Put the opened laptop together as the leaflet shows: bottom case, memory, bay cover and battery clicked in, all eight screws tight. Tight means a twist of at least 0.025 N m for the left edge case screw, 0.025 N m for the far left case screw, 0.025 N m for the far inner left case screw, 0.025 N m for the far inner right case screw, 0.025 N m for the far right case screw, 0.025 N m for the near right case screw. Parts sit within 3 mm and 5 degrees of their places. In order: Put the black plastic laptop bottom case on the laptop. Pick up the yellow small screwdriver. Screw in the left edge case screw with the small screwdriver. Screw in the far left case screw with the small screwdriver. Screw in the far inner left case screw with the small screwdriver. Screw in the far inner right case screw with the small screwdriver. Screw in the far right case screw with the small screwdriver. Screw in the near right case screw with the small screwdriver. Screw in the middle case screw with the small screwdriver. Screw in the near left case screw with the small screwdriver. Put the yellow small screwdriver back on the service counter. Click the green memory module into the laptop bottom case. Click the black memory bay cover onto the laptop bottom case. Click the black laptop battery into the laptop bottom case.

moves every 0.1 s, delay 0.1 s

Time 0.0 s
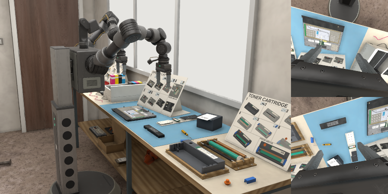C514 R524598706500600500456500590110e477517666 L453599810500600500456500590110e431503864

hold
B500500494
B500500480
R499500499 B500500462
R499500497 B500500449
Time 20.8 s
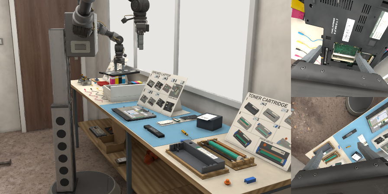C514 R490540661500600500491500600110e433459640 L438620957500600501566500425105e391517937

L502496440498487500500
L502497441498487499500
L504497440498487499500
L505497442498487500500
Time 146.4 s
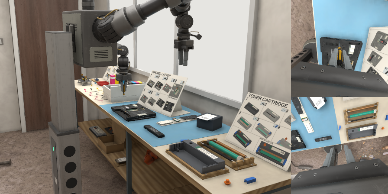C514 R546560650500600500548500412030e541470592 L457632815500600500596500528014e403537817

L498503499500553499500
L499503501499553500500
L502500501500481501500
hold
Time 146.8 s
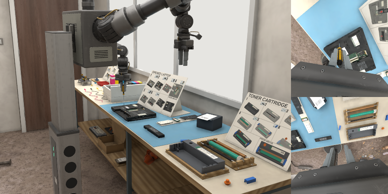C514 R546560650500600500548500412030e541470592 L457632814500600500593500463014e403535818

L501500500
hold
hold
L499501500500500499500
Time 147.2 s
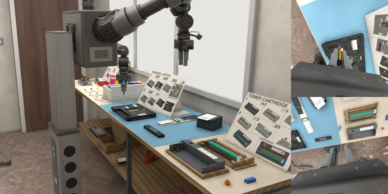C514 R546560650500600500548500412030e541470592 L457632815499600500600501497014e404537817

L499502500
L500503500500502500500
L500503500500505500500
L500503500500510500500
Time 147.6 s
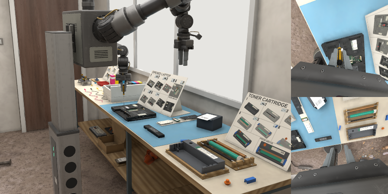C514 R546560650500600500548500412030e541470592 L457632814500600501600500496014e403537817

L500503500500515500500
L499503500500520500500
L499503500500525500500
L499503500500528500500
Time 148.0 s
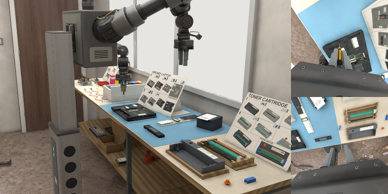C514 R546560650500600500548500412030e541470592 L457632814500600501597500478014e403536817

L500500500500497500500
hold
hold
hold
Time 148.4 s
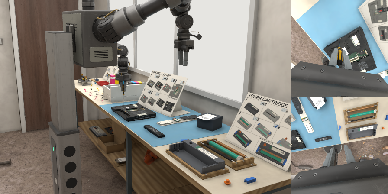C514 R546560650500600500548500412030e541470592 L457632814500600501596500471014e403536817

hold
hold
L501497499500499500500
L504493496500497500500
L508488490500493500500
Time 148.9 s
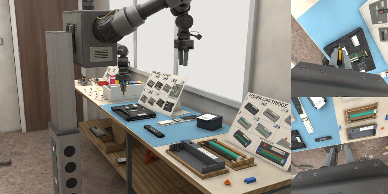C514 R546560650500600500548500412030e541470592 L457632814500600501596500472014e403536817

L513485484500488500500
L520483477499481500500e520491500
L525484470499475500500e529488499
L530488462500470500500e540487496
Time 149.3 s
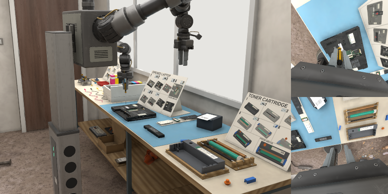C514 R546560650500600500548500412030e541470592 L462627808501600500599500488014e407534817

L535492457500466501500e548487492
L536495457499463500500e551490488
L537498456499461500500e551494484
L536500454500460500500e551498480
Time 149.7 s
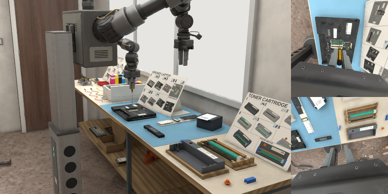C514 R546560650500600500548500412030e541470592 L475623793500600500594500533014e425529815

L536499455500460500500e551499476
L536500455500460500500e549500473
L537500455500460500500e547502470
L537500455500461500500e545498468
